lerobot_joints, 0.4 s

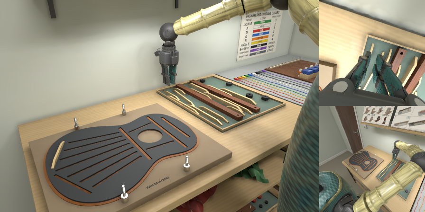R joints 123 31 43 83 -57 -69 44, 862 -242 81, 0 0 -100, -18 -98 0, 16. Torso joints 492. Base. Camera 63 554 501, 66 -60 -45, -68 -73 -2
{"j1.pos": 123.1, "j2.pos": 31.3, "j3.pos": 43.2, "j4.pos": 83.3, "j5.pos": -56.6, "j6.pos": -68.9, "j7.pos": 44.2, "grip.pos": 15, "t1.pos": 492.3, "forward.pos": 0.0, "left.pos": 0.0, "turn_left.pos": 0.0}

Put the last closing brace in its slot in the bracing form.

{"j1.pos": 122.4, "j2.pos": 31.5, "j3.pos": 42.6, "j4.pos": 83.4, "j5.pos": -57.0, "j6.pos": -67.8, "j7.pos": 43.7, "grip.pos": 15, "t1.pos": 492.4, "forward.pos": -0.1, "left.pos": 0.0, "turn_left.pos": 0.0}
